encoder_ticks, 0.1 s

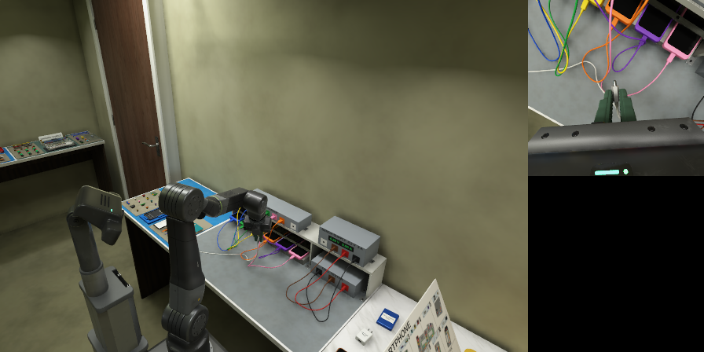R joints -17 12 93 6 59 -21, 490 85 169, 23 17 -96, 58 -82 0, 10. Torso joints 324. Base. Camera -323 -737 1013, 65 63 -43, 70 -71 1
1856,2190,3107,2119,2718,1810,10,324,0,0,2048

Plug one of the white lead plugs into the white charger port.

1874,2238,3032,2067,2731,1978,0,324,0,0,2048
